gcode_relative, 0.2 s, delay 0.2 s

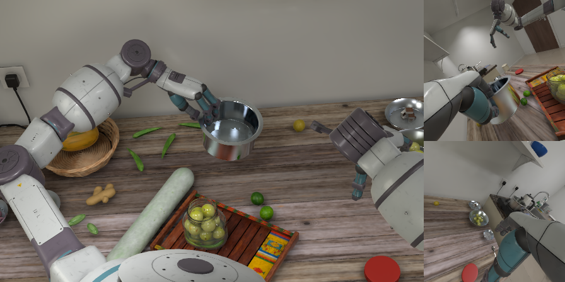R 711 10 362, 0 0 -100, 100 0 0, 119, tips 21 -14 152, 30 130 154, 6 130 155. L 689 552 218, 17 -31 -93, -40 85 -36, 1, tips 21 -52 151, 30 -72 153, 6 -75 155. Camera -201 -544 1543, 45 54 -71, 70 -71 -10

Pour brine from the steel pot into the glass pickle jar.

T1 G91 G1 X0.0 Y0.2 Z0.0
T2 G91 G1 X-39.1 Y-0.4 Z6.7 A2.3 B0.9 C-2.7 S0.0
